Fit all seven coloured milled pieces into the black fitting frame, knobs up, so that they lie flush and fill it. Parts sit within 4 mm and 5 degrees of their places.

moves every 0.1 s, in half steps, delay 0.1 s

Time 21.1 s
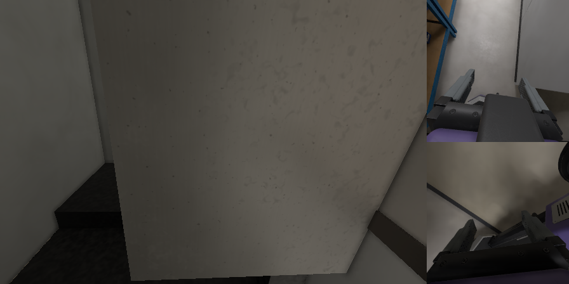C521 R022664880412545482455437563094e036563890 L108592947557582504507500400094e027553999

B496500542
B497500536
R499500499 L500500497 B497500529
L500500497 B498500521
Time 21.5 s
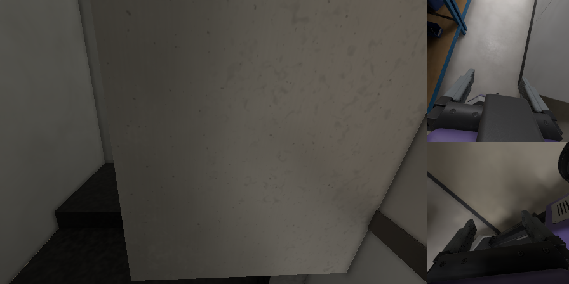C521 R029664885415545473448437558094e041563896 L107592961556582510518500402094e019553999

B499500514
R499500499 L499498496
hold
hold
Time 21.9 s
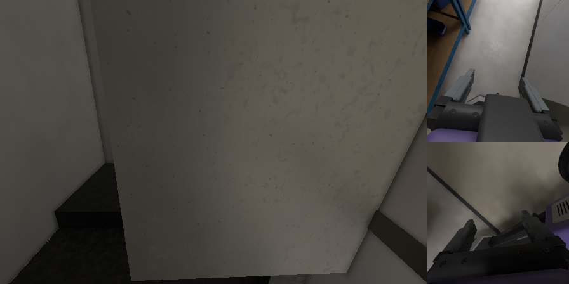C521 R030664887416545471447437557094e042563898 L106592964556582512521500402094e017553999

hold
hold
hold
hold
B502500500
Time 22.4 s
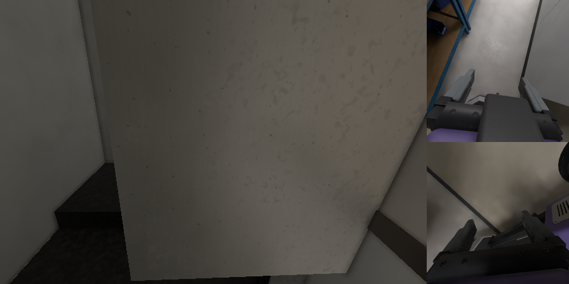C521 R030664886415545471447437557094e042563898 L106592964556582512521500402094e018553999

B505500500
B509500501
B513500501
B517500501
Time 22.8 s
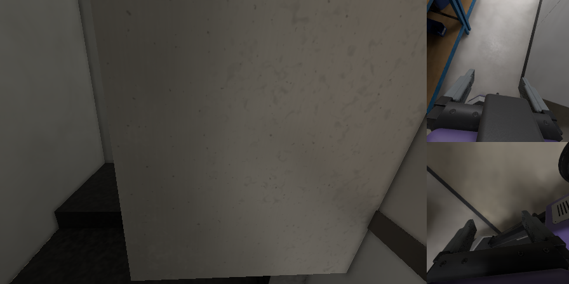C521 R033664887416545471447437557094e045563898 L109592964556582512521500402094e021553999

B520500500
B523500500
B526500501
B529500501
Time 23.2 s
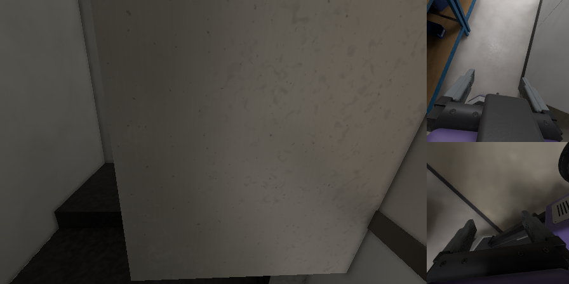C521 R043664887416545471447437557094e055563899 L118592965556582512521500402094e030553999

B533500501
B536500501
B539500501
B542500501
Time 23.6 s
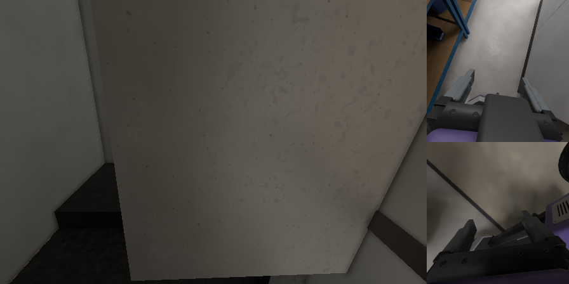C521 R057664889416545471447437557094e070563900 L133592966556582512521500402094e044553999

B546500501
B549500501
B551500501
B553500502
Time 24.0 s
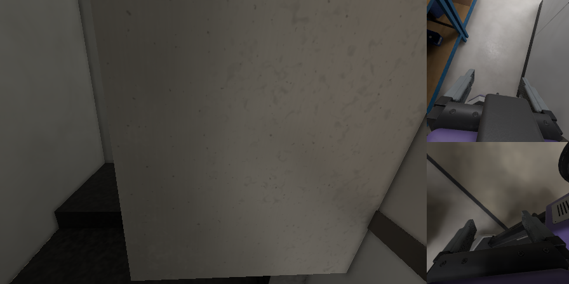C521 R078664890416545470447437556094e090563902 L153592968556582512521500402094e064553999

B556500502
B559500502
B561500502
B564500502
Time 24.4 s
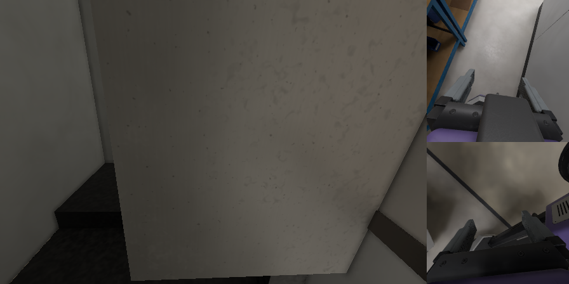C521 R102664892416545470446437556094e114563904 L177592971556582513522500402094e088553999

B566500502
B568500502
B569500502
B571500502
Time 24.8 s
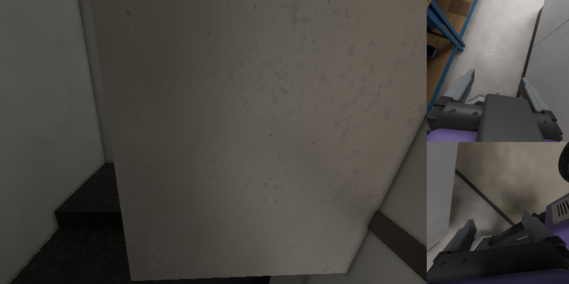C521 R131664895416545469446437556094e143563906 L205592974556582513522500403094e116553999

B572500502
B574500502
B575500502
B577500502
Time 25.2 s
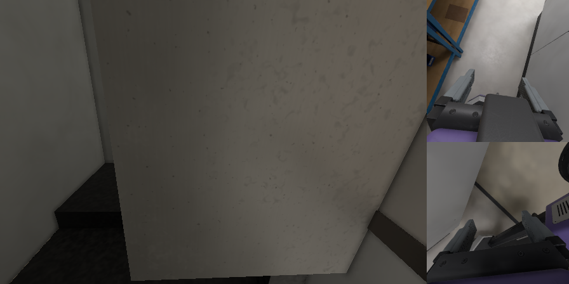C521 R161664898416545469446437556094e173563909 L236592977556582513523500403094e146553999

B577500502
B578500503
B579500503
B580500502
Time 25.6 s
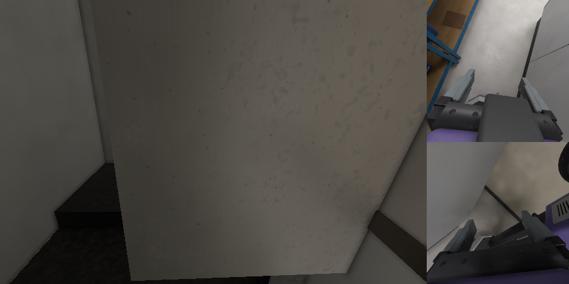C521 R194664901416545468445437555094e206563913 L268592981556582514524500403094e178553999

B580500502
B580500502
B580501503
B580501503
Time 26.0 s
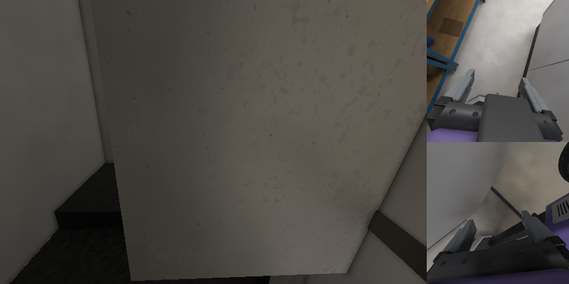C521 R228664905417545468445437555094e240563917 L302592985556582514524500403094e211553999

B579500501
B579500500
B579500501
B578500502
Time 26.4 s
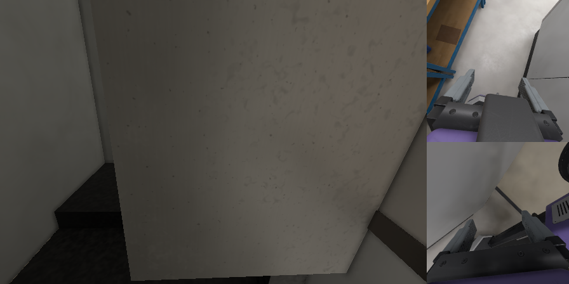C521 R262664909417545467445437555094e273563920 L334592989556582514525500403094e244553999

B577500502
B576500503
B575500502
B573500502
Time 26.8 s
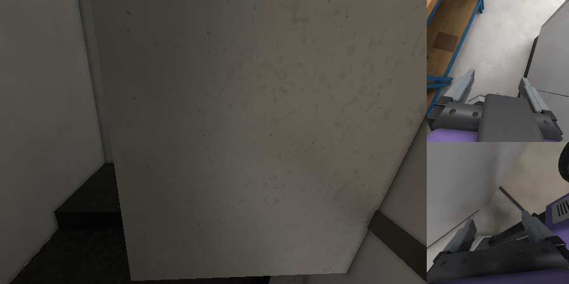C521 R294664912417545467444437554094e305563924 L366592993556582514525500403094e275553999

B572500502
B570500502
B569500502
B567501502
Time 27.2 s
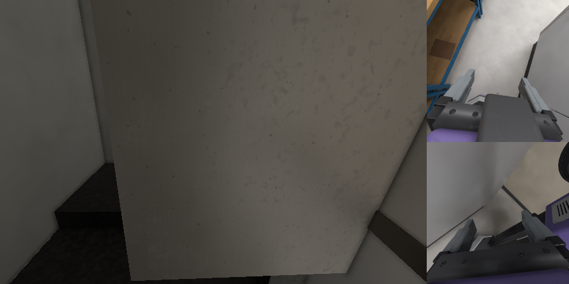C521 R323664916417545467444437554094e335563928 L395592997555582515526500403094e304553999

B565501502
B562500501
B560500500
B558500501
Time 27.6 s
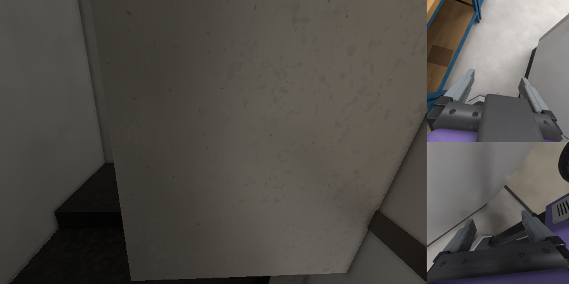C521 R350664920417545466444437554094e361563932 L422592999555582515526500403094e330553999

B555500502
B552500501
B550500501
B548500501
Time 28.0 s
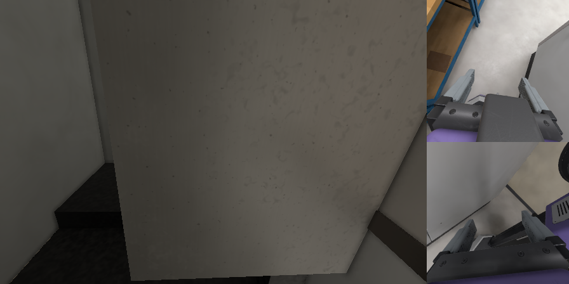C521 R372664923417545466444437554094e384563935 L444592999555582515527500404094e352553999

B544500501
B541500501
B538500501
B535500501
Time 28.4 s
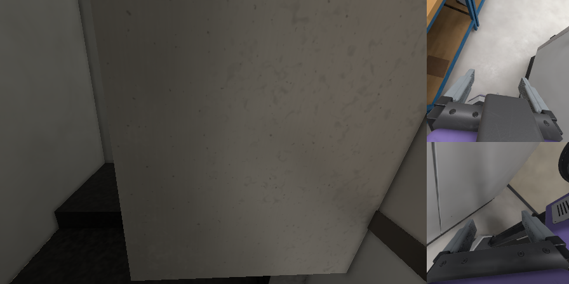C521 R390664925417545466444437553094e401563937 L461592999555582515527500404094e369553999

B531500501
B528500501
B525500501
B522500501
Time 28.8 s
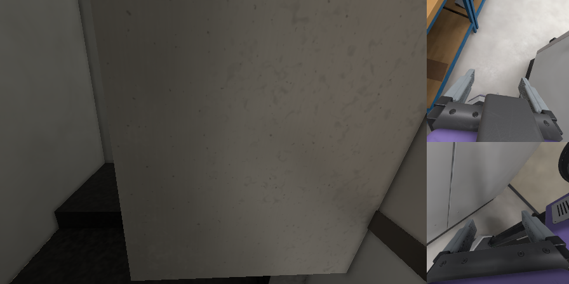C521 R402664927418545465443437553094e413563939 L473592999555582516527500404094e381553999

B518500501
B515500500
B511500500
B508500500
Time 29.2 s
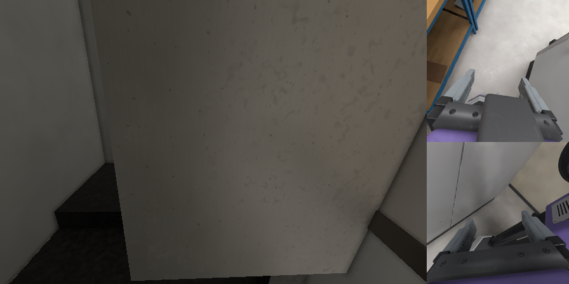C521 R409664928418545465443437553094e420563940 L480592999555582516527500404094e387553999

hold
hold
hold
hold
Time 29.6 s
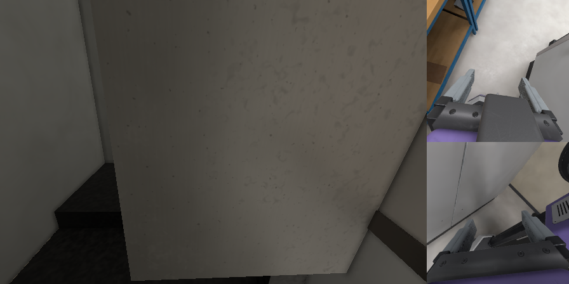C521 R409664928418545465443437553094e421563940 L480592999555582516527500404094e388553999

B502500500
B505500500
B508500500
B512500500
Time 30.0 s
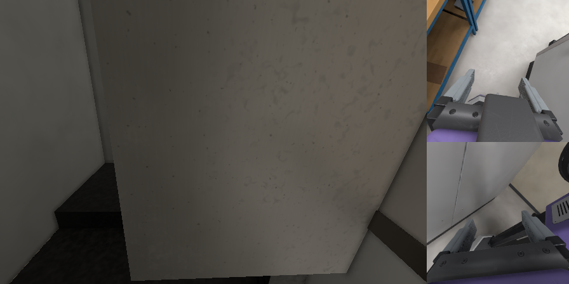C521 R411664928418545465443437553094e423563940 L482592999555582516527500404094e390553999

B516500501
B519500501
B522500501
B525500501
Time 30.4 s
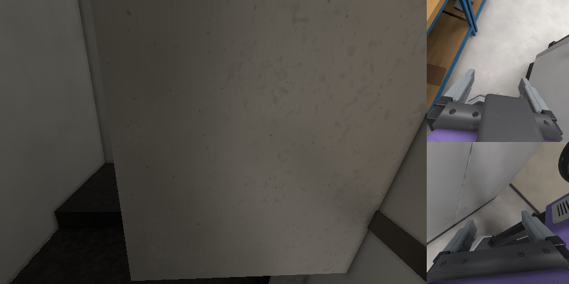C521 R419664929418545465443437553094e430563941 L489592999555582516527500404094e397553999

B529500501
B532500501
B536500501
B539500501
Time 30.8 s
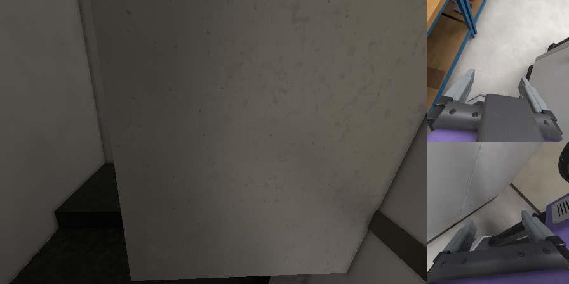C521 R432664931418545465443437553094e443563943 L502592999555582516528500404094e410553999

B542500501
B545500501
B548500501
B550500501
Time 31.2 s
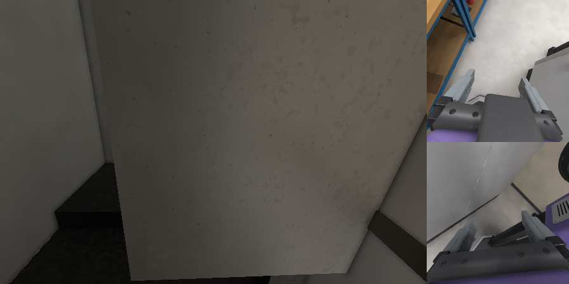C521 R450664934418545465443437553094e462563946 L520592999555582516528500404094e428553999

B553500501
B556500501
B558500502
B560500502
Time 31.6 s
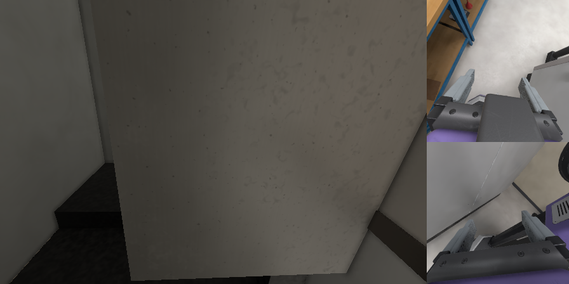C521 R473664937418545464443437553094e485563950 L543592999555582516528500404094e451553999

B563500502
B565500502
B567500502
B569500502
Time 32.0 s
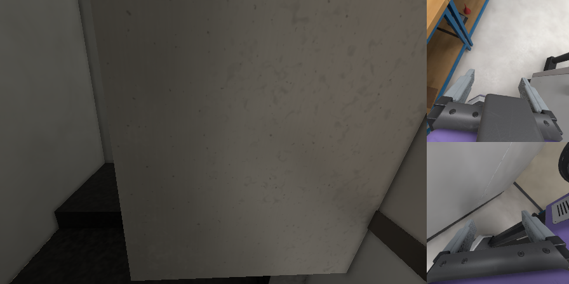C521 R500664942418545464442437552094e512563954 L570592999555582517529500404094e477553999

B571500502
B572500502
B574500502
B575500502
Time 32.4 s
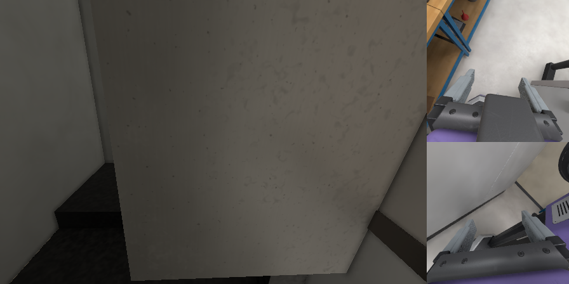C521 R530664947418545464442437552094e542563959 L599592999555582517529500404094e506553999

B576500502
B577500502
B578500502
B579500502
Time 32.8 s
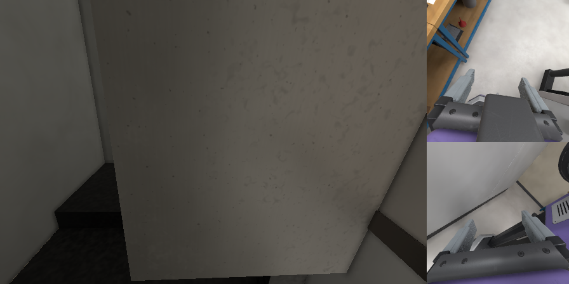C521 R563664952419545463442437552094e574563964 L631592999555582517530500405094e538553999

B580500502
B580500502
B580500502
B580500502
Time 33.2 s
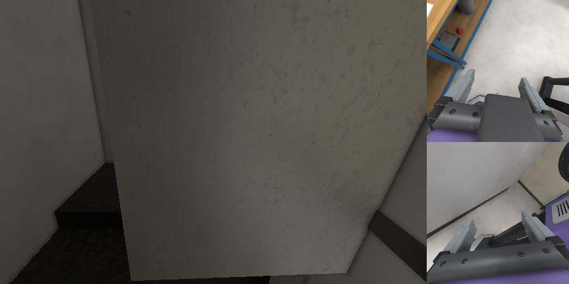C521 R596664958419545463442437551094e607563970 L664592999555582517530500405094e571553999

B580500503
B580500503
B579500502
B579500502
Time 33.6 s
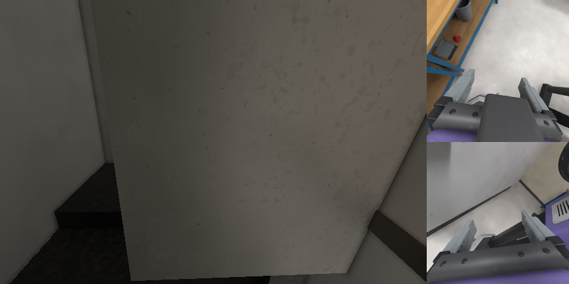C521 R629664964419545462441437551094e640563976 L697592999555582518531500405094e603553999

B578500502
B577501502
B576501502
B575500501
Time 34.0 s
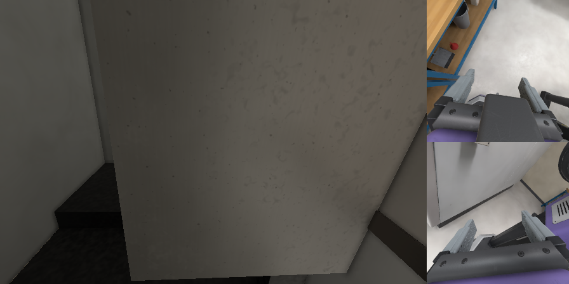C521 R662664970419545462441437550094e672563982 L728592999554582518532500405094e634553999

B574500500
B573500501
B571500502
B569500502
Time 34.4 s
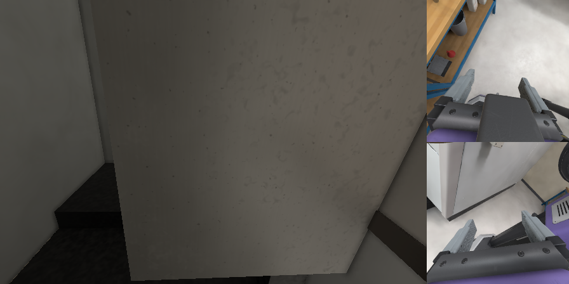C521 R692664975419545461441437550094e702563988 L759592999554582518532500405094e664553999

B567500502
B565500502
B563500502
B561500502
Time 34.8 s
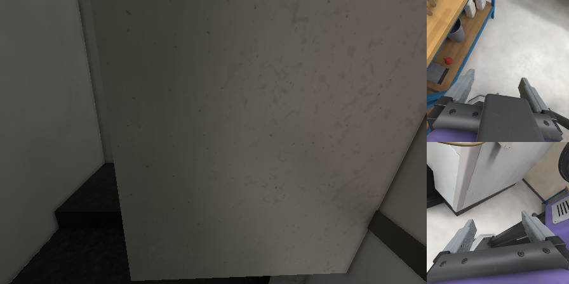C521 R719664981420545461441437550094e730563993 L785592999554582519532500405094e691553999

B559500501
B556500501
B553500501
B551500502
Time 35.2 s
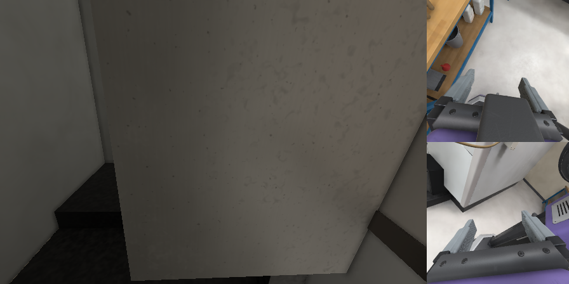C521 R743664985420545461440437550094e753563998 L809592999554582519533500405094e714553999

B548500502
B545500501
B542500501
B539500501
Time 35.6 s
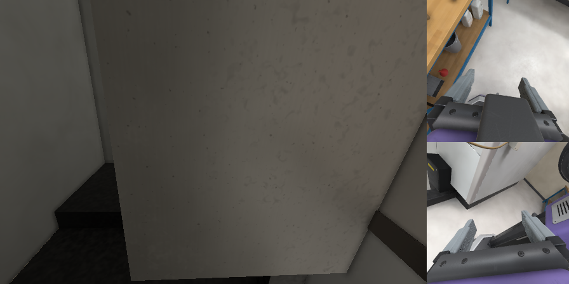C521 R762664989420545460440437550094e772563999 L827592999554582519533500406094e732553999

B536500501
B533500501
B529500501
B526500501
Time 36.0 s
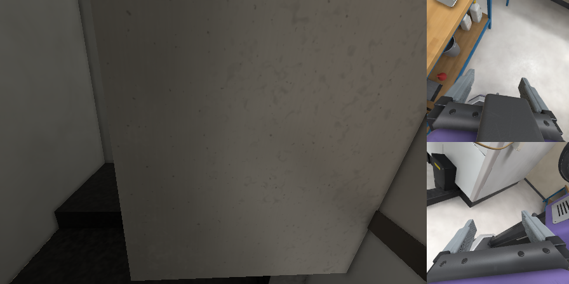C521 R776664992420545460440437549094e786563999 L841592999554582519533500406094e746553999

B522500500
B519500500
B516500500
B513500500
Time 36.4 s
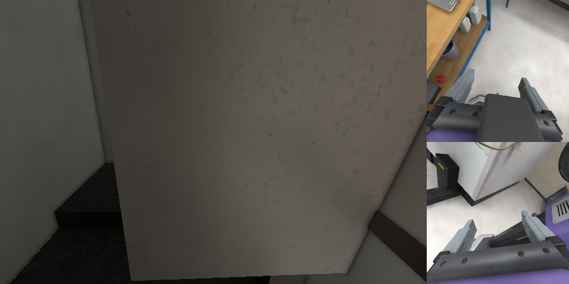C521 R784664994420545460440437549094e794563999 L849592999554582519533500406094e754553999

B509500500
hold
B502500499
B503500498
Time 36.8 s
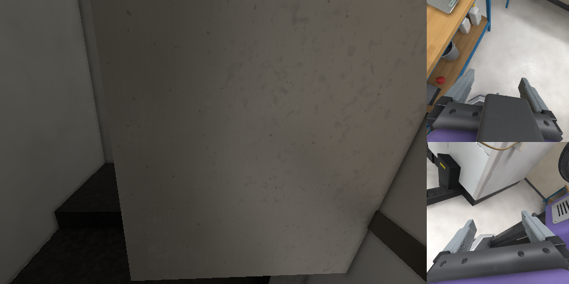C521 R786664994420545460440437549094e797563999 L852592999554582519533500406094e756553999

B506500495
B510500492
B515500489
B519500486
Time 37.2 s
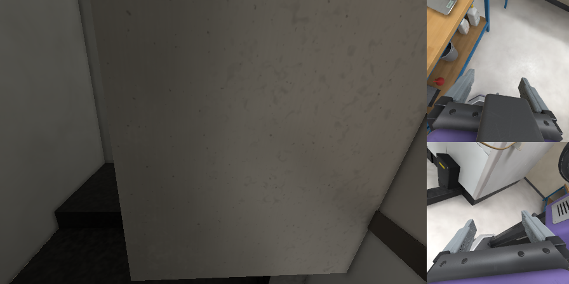C521 R789664994419545462441437551094e800563999 L855592999555582518531500405094e762553999

B523500483
B527500481
B530500478
B534499474
